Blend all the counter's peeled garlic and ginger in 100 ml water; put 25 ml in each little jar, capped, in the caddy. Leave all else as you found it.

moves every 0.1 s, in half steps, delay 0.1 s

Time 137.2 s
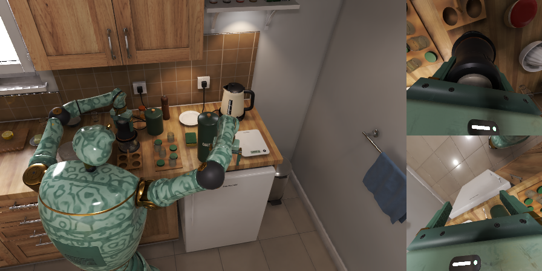C542 R529741474500600500401500517110e509682405 L394770561499600500404500530081e335715519

hold
hold
hold
hold
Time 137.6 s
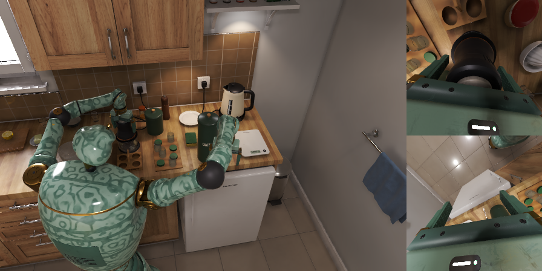C542 R529741474500600500401500517110e509682405 L394771561500600500405500530110e335716520

L499502499
L499510499
L500520497
L500520497
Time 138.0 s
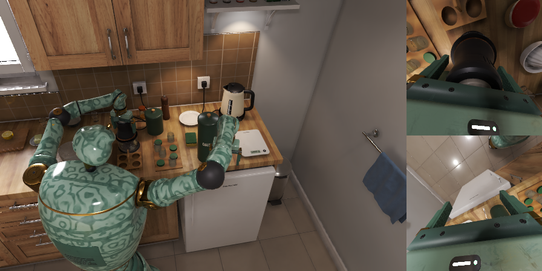C542 R529741474500600500401500517110e509682405 L394773561500600500405500530110e335717520

L500516500
L500518500
L499522499
hold
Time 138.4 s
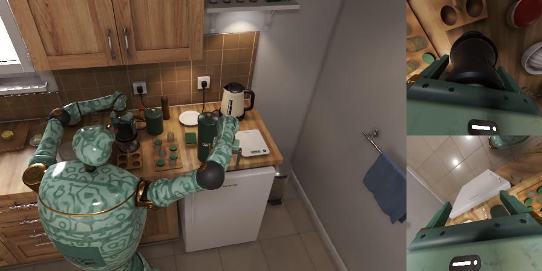C542 R529741474500600500401500517110e509682405 L394774560500600500404500530110e335718520

hold
hold
hold
hold
